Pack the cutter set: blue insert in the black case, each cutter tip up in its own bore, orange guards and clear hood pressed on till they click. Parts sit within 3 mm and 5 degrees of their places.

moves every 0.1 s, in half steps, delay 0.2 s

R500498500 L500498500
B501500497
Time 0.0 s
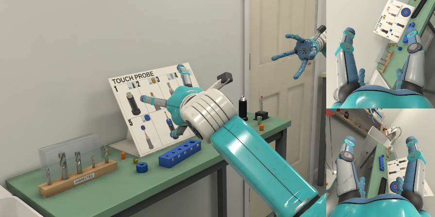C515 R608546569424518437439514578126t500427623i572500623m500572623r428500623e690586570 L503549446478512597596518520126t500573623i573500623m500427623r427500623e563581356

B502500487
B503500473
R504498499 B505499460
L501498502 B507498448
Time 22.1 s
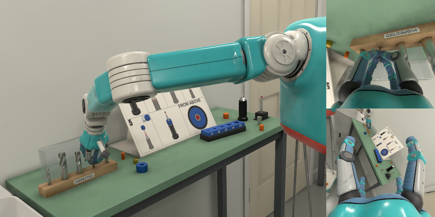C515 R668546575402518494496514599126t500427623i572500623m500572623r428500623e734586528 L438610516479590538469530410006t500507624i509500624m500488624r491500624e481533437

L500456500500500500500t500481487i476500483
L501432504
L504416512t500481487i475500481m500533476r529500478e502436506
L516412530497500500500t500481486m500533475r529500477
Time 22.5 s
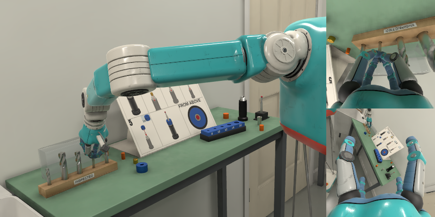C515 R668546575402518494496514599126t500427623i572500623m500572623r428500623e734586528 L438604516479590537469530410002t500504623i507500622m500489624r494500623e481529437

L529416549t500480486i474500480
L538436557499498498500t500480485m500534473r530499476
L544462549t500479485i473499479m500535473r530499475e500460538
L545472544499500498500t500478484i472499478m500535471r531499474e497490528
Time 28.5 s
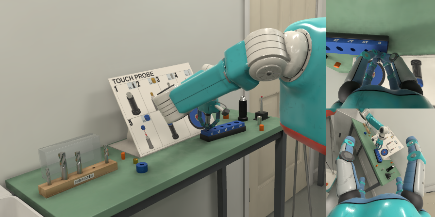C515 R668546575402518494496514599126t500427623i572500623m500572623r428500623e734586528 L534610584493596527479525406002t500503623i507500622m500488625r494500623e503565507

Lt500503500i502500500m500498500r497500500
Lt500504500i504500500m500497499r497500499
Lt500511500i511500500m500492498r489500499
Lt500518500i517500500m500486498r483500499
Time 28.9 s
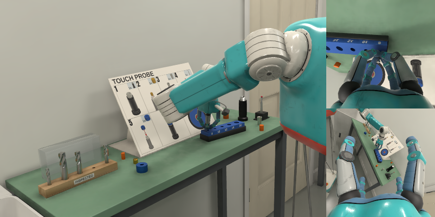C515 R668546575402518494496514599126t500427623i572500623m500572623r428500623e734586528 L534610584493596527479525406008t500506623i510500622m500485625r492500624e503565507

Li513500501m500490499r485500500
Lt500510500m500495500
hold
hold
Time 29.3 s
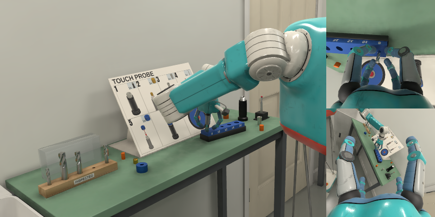C515 R668546575402518494496514599126t500427623i572500623m500572623r428500623e734586528 L534610584493596527479525406035t500523623i524500623m500474623r478500623e503565507

hold
hold
hold
L500494500
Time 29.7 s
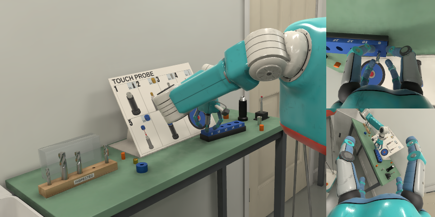C515 R668546575402518494496514599126t500427623i572500623m500572623r428500623e734586528 L534610584493596527479525406037t500525623i525500623m500475623r475500623e503565507

L500490500
L500476497
L498460494
L483444485500498500500
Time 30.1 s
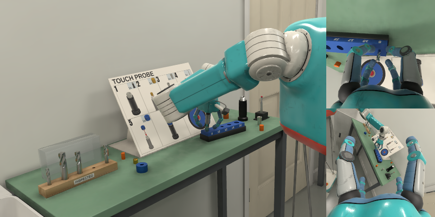C515 R668546575402518494496514599126t500427623i572500623m500572623r428500623e734586528 L534609584493596527479525406037t500525623i525500623m500475623r475500623e503564507

L465432472501496502500
L447434456501494502500
L431444442501492502500
L422454434501492504500
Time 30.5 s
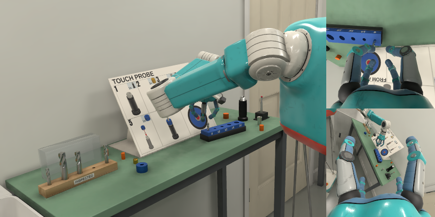C515 R668546575402518494496515599126t500427623i572500623m500572623r428500623e734586528 L529596580492596528480526405037t500525623i525500623m500475623r475500623e498560505

L421460433501492504500
L420466431501492504500
L418470430501492504500
L418474430501492504500
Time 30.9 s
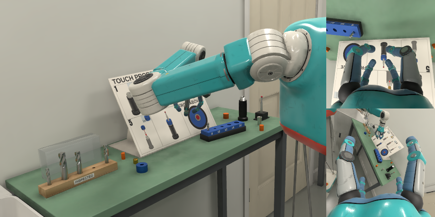C515 R668546575402518494496514599126t500427623i572500623m500572623r428500623e734586528 L512587566488595528486526405037t500525623i525500623m500475623r475500623e487553491

L418478430501490504500
L415480429501490504500
L414482428501490504500e485428404
L414484428501490504500e494422405
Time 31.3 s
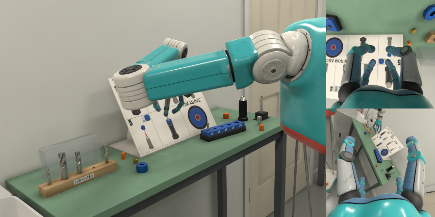C515 R668546575402518494496514599126t500427623i572500623m500572623r428500623e734586528 L494582551483594528491527404037t500525623i525500623m500475623r475500623e480544471

L415484429501490504500e504406415
L423488436501490504500e511408427
L435490447501492504500e512462447
L436492449500492503500e508526443
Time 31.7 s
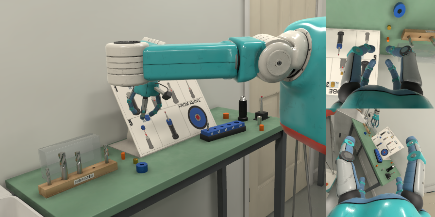C515 R668547575402518494496514599126t500427623i572500623m500572623r428500623e734586527 L476579535478594527498528404037t500525623i525500623m500475623r475500623e478527451

Re502498499 L424496440500492503500e509554441
L415494432501490504500
L411496427499488506500
L410498429499488506500
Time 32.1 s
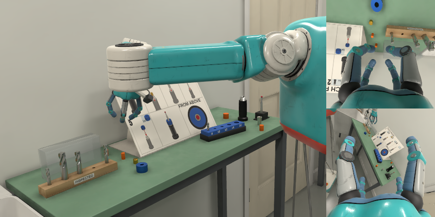C515 R668546575402518494496514599126t500427623i572500623m500572623r428500623e734585527 L461578523475593527502528404037t500525623i525500623m500475623r475500623e480527439

L410504431499490506500
L411508433499490506500
L410512436501490504500
L410518439501492504500e506508488
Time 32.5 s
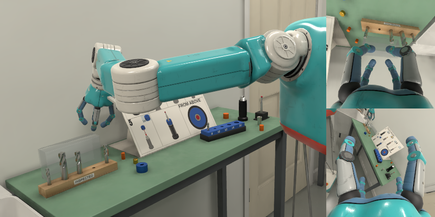C515 R668546575402518494496514599126t500427623i572500623m500572623r428500623e734586527 L441578508470592525509528405037t500525623i525500623m500475623r475500623e484535429

L413532442499492506500
L418544448499492506500
L435558460501492504500
L451570470501494504500
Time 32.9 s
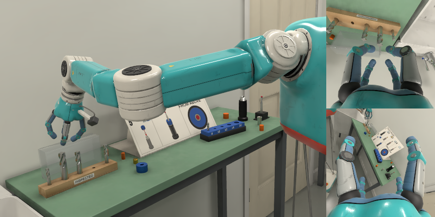C515 R668546575402518494496514599126t500427623i572500623m500572623r428500623e734586527 L422584495466591523514529405037t500525623i525500623m500475623r475500623e485538426

L472562484500496503500
L489542493500496503500
L499522498
hold
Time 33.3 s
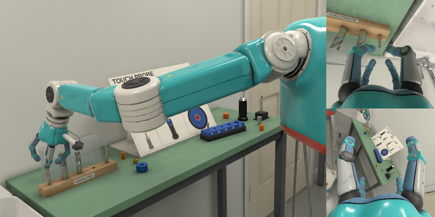C515 R668546575402518494496514599126t500427623i572500623m500572623r428500623e734586527 L413598490463590522517529406037t500525623i525500623m500475623r475500623e485544428

hold
hold
hold
L500504500t500497501i495500500m500505500r504500500
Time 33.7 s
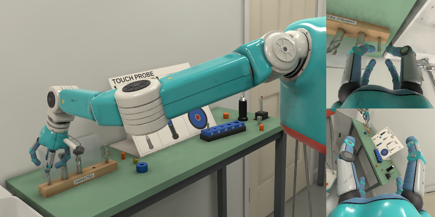C515 R668546575402518494496514599126t500427623i572500623m500572623r428500623e734586527 L413600490462590521517530406037t500525623i525500623m500475623r475500623e486546428

L500514503t500496500m500506500r505500500
L498522504500500497500t500495500i495500500r505500500
L495526504t500494500i494500500m500506500r505500500
L495524504t500495500i494500500m500506500r505500500
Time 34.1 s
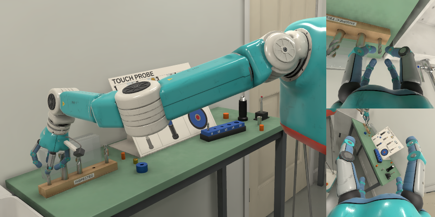C515 R668546575402518494496514599126t500427623i572500623m500572623r428500623e734586527 L413602490462590521517530406030t500522623i522500623m500478624r478500623e486547429

L497520502t500495500i494500500m500506500r505500500
L498510501t500495500i494500500m500506500r506500500
L499504498t500495500i494500500m500506500r506500500
L499500498t500495500i494500500m500506500r506500500
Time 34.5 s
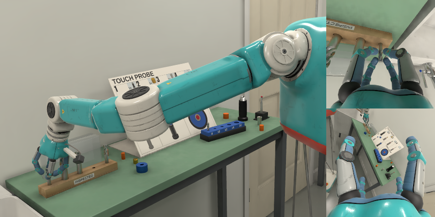C515 R668546575402518494496514599126t500427623i572500623m500572623r428500623e734586527 L412607491463590522518530406018t500516623i516500624m500484624r483500623e485550431

Lt500495500i494500500m500507500r506500500
Lt500495500i494500499m500507499r506500499
Lt500496498i492500496m500508496r508500496
Lt500486491i479500486m500522485r521500486
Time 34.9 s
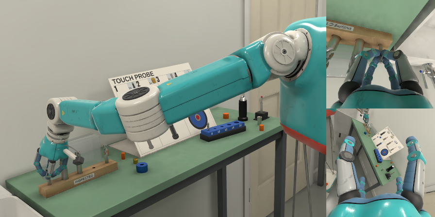C515 R668546575402518494496514599126t500427623i572500623m500572623r428500623e734586527 L412608491463590522518530406008t500511624i510500624m500489625r488500624e485550432

Lt500478483i468500473m500533471r532500473
Lt500476481i466500469m500535468r534500470
L500494500
L500478500i468500471r533500471
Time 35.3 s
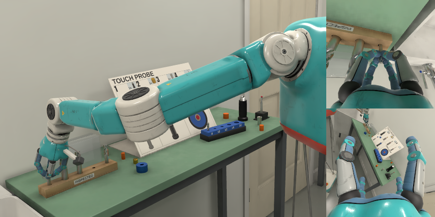C515 R668546575402518494496514599126t500427623i572500623m500572623r428500623e734586527 L412608491463591521518529406004t500509622i508500623m500492623r490500623e485550432

L500458500t500478483
L505440496
L513430494
L537438496
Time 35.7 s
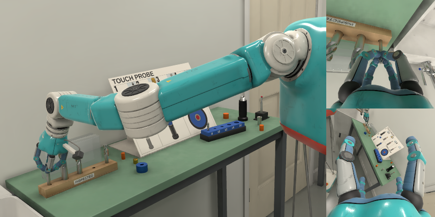C515 R668546575402518494496514599126t500427623i572500623m500572623r428500623e734586527 L412602491463591521518529406003t500508622i508500622m500492623r491500623e485548431

L561446500
L582462509500504500500
L596474521499506498500
L601482534499506498500
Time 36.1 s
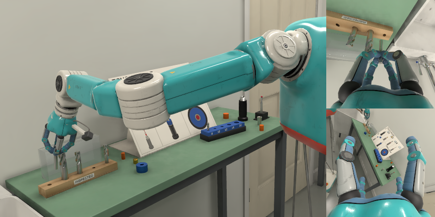C515 R668546575402518494496514599126t500427623i572500623m500572623r428500623e734586527 L422590491463590522517530406003t500509622i508500622m500492623r491500622e487542424

L599488544499508498500e501486494
L595490549498508497500e493486508
L595492552498510497500e489490519
L592492557500510497500e486490527
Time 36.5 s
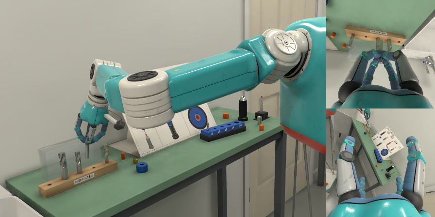C515 R668546575402518494496514599126t500427623i572500623m500572623r428500623e734586527 L443587499465591523512528405003t500509622i508500622m500492623r491500622e489540419

L590494559499510496500e480480539
L590494561499510496500
L588494565498510497500
L584494564498510497500
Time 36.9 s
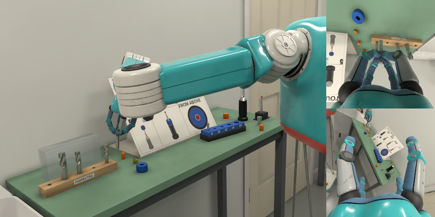C515 R668546575402518494496514599126t500427623i572500623m500572623r428500623e734585527 L463586512468592524506527404003t500509622i508500622m500492623r491500622e485536425

L580496562499510496500
L572496555500510497500e485486574
Re502500499 L565494553499508498500e488538568
L566496557499508498500e491572576
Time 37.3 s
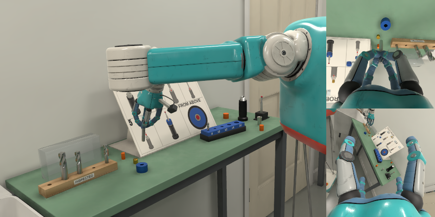C515 R668546575402518494497514599126t500427623i572500623m500572623r428500623e734585527 L481585525471593525500526403003t500509622i508500622m500492623r491500622e480528440

L572496565500510497500e497568587
L579494573499512496500e505558603
L580494574498512497500
L578496576499510498500
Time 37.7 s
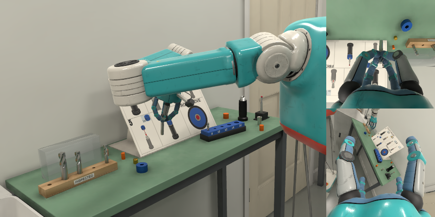C515 R668546575402518494497514599126t500427623i572500623m500572623r428500623e734585527 L496585539474593525494525403003t500509622i508500622m500492623r491500622e478539457

L577496574499510498500
L577496574499510498500
L577498577500510497500
L575500578500508497500e549512597
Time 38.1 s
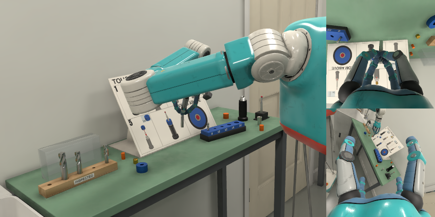C515 R668546575402518494497514599126t500427623i572500623m500572623r428500623e734585527 L512585555477594525487523404003t500509622i508500622m500492623r491500622e483550481

L574502579499508498500e552504591
L572506578499508498500
L571512579499508498500
L564520574500508500500
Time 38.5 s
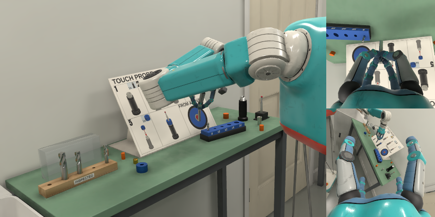C515 R668546575402518494497514599126t500427623i572500623m500572623r428500623e734585527 L528586573480595526481522404003t500509622i508500622m500492623r491500622e493553503

L550530560
L535538541
L518538519t500478484i468500473m500534468r532500473
L507530505502500499500
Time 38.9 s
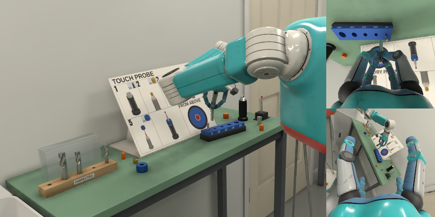C515 R668547575402518494497515599126t500427623i572500623m500572623r428500623e734585527 L541592588481595526477521405003t500509622i508500622m500492623r491500622e507555517

L502516499
hold
hold
L502498499498500497500
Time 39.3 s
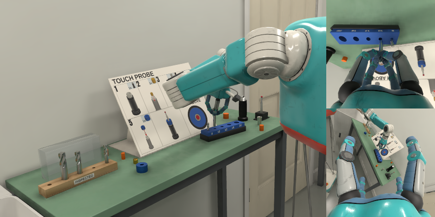C515 R668546575402518494496514599126t500427623i572500623m500572623r428500623e734585527 L542598590481595526477522405003t500509622i508500622m500492623r491500622e510558518

L502500499498500494500
L502500499498500494500
L500502497
L500502500499500498500
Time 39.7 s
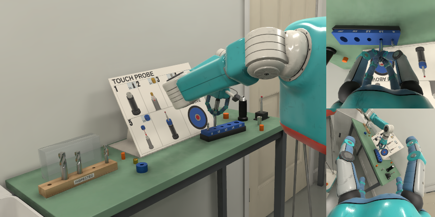C515 R668546575402518494496514599126t500427623i572500623m500572623r428500623e734585527 L543598590484596525478521405003t500509622i508500622m500492623r491500622e510558518

L500504500
L498504501
L498504501
L499504498
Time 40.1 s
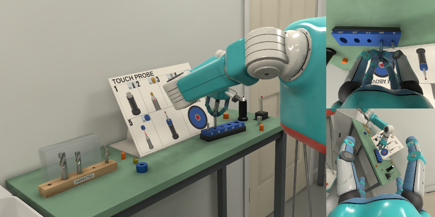C515 R668546575402518494496514599126t500427623i572500623m500572623r428500623e734585527 L542600590485596524478520405003t500509622i508500622m500492623r491500622e510558518

L500504497
L500502497
hold
hold
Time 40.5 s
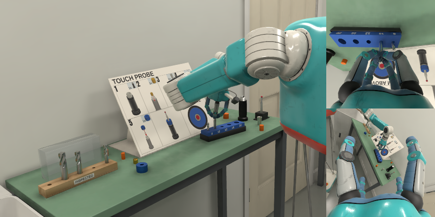C515 R668546575402518494496514599126t500427623i572500623m500572623r428500623e734585527 L542601590485596524478520405003t500509622i508500622m500492623r491500622e510559518

hold
L500504497
L500512497
L499520498
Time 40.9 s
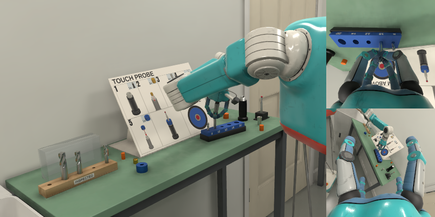C515 R668546575402518494496514599126t500427623i572500623m500572623r428500623e734585527 L542601590485596524478520405003t500509622i508500622m500492623r491500622e510559518

L500524500
L502520499
L502512499
hold
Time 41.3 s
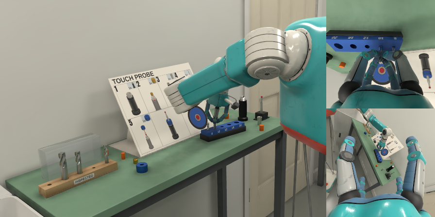C515 R668546575402518494496514599126t500427623i572500623m500572623r428500623e734585527 L542607590485596524478520405003t500509622i508500622m500492623r491500622e511561517

hold
hold
L500498497t500488493i482500488m500520486r518500488
Lt500501500i499500500m500501500r501500500
L499496498t500501500i501500500m500499500r499500500
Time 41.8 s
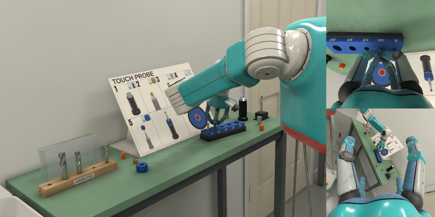C515 R668546575402518494496514599126t500427623i572500623m500572623r428500623e734585527 L542608590485596524478520405004t500509622i508500623m500492623r491500622e511562517

Lt500502500i502500500m500498500r498500500
Lt500503499i503500499m500497499r497500499
Lt500508500i509500499m500490499r492500499
Lt500515500i517500499m500483499r485500500
Lt500512501i514500501m500486500r487500501
